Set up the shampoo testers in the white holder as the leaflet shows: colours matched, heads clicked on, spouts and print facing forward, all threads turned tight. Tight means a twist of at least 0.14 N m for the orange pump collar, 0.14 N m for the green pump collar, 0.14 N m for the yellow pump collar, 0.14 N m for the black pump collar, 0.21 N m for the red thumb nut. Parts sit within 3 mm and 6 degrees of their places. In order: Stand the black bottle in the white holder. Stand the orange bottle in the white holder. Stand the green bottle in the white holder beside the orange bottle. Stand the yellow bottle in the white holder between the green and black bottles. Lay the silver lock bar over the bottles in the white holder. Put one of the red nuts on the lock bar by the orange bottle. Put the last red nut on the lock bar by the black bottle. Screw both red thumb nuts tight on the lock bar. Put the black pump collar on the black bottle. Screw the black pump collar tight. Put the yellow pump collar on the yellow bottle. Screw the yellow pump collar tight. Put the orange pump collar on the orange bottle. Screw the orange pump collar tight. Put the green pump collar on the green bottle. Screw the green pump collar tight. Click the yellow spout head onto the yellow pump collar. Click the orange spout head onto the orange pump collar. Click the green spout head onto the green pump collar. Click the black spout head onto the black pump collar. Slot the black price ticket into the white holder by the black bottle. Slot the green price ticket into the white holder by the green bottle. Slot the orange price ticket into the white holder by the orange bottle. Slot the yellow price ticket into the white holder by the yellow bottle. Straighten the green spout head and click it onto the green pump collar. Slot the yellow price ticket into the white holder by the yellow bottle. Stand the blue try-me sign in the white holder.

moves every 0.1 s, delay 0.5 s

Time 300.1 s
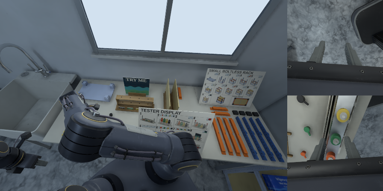C552 R421655324500600500532500405041e470561273 L372659272500600500599500487045e400541229 E475552

R549471512500472499500 L489521544501508501500
R553477513500472499500 L489521544501508500500
R555484514500473499500 L490520544500508500500
R557489515501474499500 L490520543500508501500
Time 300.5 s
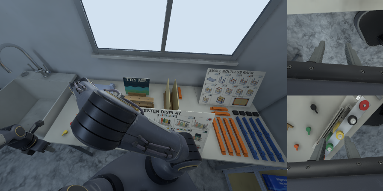C552 R439639329499600500567500425041e486545276 L367669291501600499597499475045e387552242 E475552

R557495515500475500500 L492517535501507501500
R559499514500475500500 L494512525501505501500
R558500514500476499500 L497505512
R558501514501476499500
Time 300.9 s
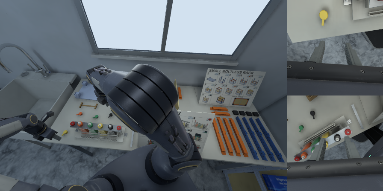C552 R460629334500600500591500458041e505535280 L362678309501600499593499464045e380565256 E475552

R556504514500475499500 L500499500
R557508514500474500500e533501509
R556513515500473500500
R554517514500473499500
